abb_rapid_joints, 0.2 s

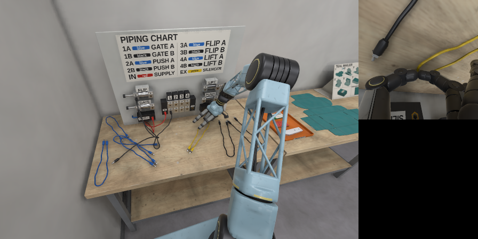R joints 36 46 14 87 12 48 -144, 782 -259 19, 16 28 -95, -37 91 21, 0, tips 0 -12 159, 30 118 162, 0 8 161, -30 118 162. Torso joints 468. Base. Head -16 40. Camera 22 179 750, 74 -21 -64, -28 -96 0
MoveAbsJ [35.7,45.6,14.1,86.6,12.1,48.1,-144.4], vmax, fine, tool0;
g_MoveTo 0.0;
Set_thumb [0.0,-12.0,158.5];
Set_index [30.3,118.4,162.3];
Set_middle [0.0,7.7,161.0];
Set_ring [-30.3,118.0,162.5];
Set_torso [468.2];
Set_base [0.0,0.0,0.0];
Set_head [-16.1,40.0];

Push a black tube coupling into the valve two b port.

MoveAbsJ [35.8,42.7,13.9,87.8,11.3,50.6,-143.5], vmax, fine, tool0;
Set_thumb [0.0,5.4,146.4];
Set_index [30.3,110.8,168.0];
Set_middle [0.0,-19.7,140.0];
Set_ring [-30.3,110.3,168.3];
Set_base [0.1,0.0,0.0];
